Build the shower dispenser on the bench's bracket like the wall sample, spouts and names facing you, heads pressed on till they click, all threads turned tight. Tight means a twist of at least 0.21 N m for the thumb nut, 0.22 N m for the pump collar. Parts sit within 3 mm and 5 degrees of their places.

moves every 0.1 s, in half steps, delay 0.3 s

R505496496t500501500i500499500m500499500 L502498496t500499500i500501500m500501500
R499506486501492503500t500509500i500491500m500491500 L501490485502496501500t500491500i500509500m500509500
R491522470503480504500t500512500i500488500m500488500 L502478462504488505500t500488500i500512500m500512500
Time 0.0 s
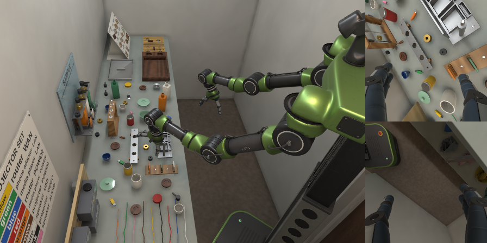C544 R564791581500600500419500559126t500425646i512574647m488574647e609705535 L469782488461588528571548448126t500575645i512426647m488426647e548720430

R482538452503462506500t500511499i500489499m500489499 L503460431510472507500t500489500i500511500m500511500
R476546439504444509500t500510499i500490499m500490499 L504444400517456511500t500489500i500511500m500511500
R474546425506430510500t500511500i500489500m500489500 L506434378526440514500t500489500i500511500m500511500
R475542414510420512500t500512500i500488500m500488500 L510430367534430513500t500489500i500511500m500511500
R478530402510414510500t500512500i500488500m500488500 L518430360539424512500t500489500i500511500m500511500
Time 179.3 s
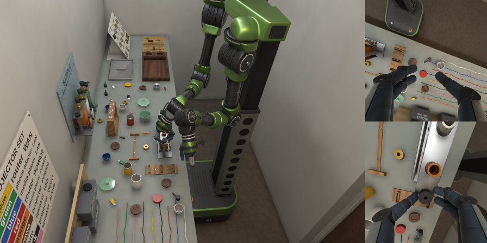C544 R491787503504600504576494565026t500477645i512520647m488520647e542736588 L520756441500600500536500407036t500527645i512474647m488474647e575738505

R505500503498624499500t500510496i500492497m500492497
R503500504500644500500t500519492i500486495m500485494
R501500503499652502500t500523490i500485494m500484493
R501498503501656503500t500521491i500487495m500486495
R503498504501656503500m500486494
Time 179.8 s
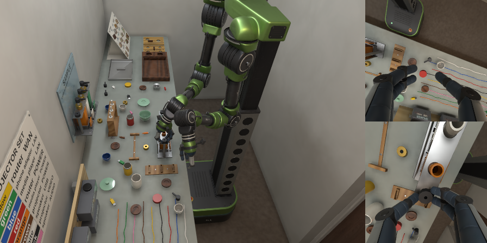C544 R491787503505600502594495535019t500479645i512515646m488515646e542736585 L520756441500600500536500407036t500527645i512474647m488474647e575738505

R503496504504648502500t500516494i500490496m500490496
R503496504504608502500t500505499i500497499m500496499
R501496503504556502500t500499500i500501500m500501500
R501496503502482501500t500498500i500502500m500502500
R500498504500418500500t500497500i500503500m500503500
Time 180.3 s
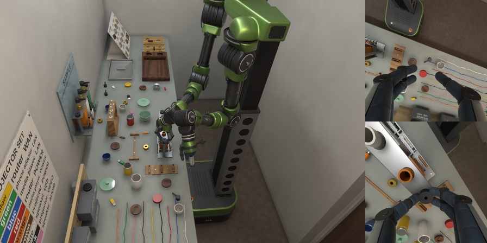C544 R491787503504600496579495439018t500480645i512515646m488515646e537731572 L520756441500600500536500407036t500527645i512474647m488474647e575738505

R500498504500376500500t500497500i500503500m500503500
R500498504500356500500
R501498503501348503500t500499500i500504500m500504500
R500498500499346502500i500504500m500504500
R500498500499346502500
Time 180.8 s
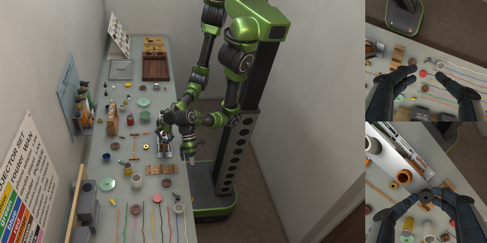C544 R491787503505600498593495463026t500476645i512519646m488519646e539733578 L520756441500600500536500407036t500527645i512474647m488474647e575738505

R500496500496354503500t500503501i500497501m500496501
R500496500496394503500t500504500m500496500
R500496500495446504500t500505500m500495500
R501498503496520503500t500501500i500499500m500499500
R503500504497582501500t500508497i500495498m500494498
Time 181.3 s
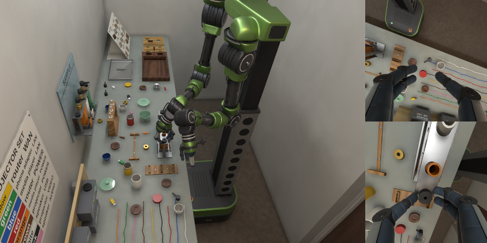C544 R491787503505600504580494560028t500476646i512521646m488521647e542736588 L520756441500600500536500407036t500527645i512474647m488474647e575738505

R504500502498624499500t500517493i500488495m500487495
R501500503500644500500t500525488i500482492m500482492
R503498504499654502500t500525488m500483493
R503498504501656503500t500526487i500483493m500481492
R503498504501658503500t500527487i500482493m500480492
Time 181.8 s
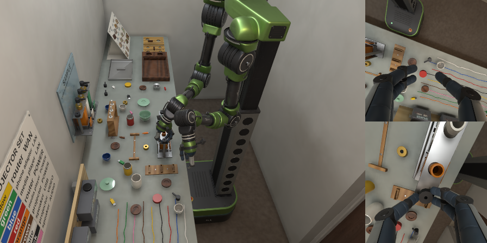C544 R491787503505600502593495535019t500480645i512515645m488515645e542735585 L520756441500600500536500407036t500527645i512474647m488474647e575738505

R503496504501650503500i500481492m500480491
R503496504504610502500t500528486
R503496504504564502500
Rt500527487
hold
